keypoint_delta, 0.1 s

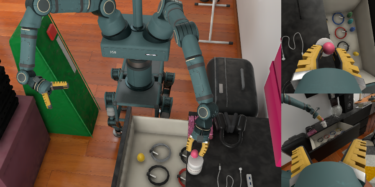R -400 1145 987, 85 20 -48, -52 16 -84, 87. L 208 1249 755, -21 88 -43, -90 0 44, 28. Camera 1571, -2 75 66, 100 3 0

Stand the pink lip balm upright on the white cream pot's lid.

R500500500 L505504494507500496501500502
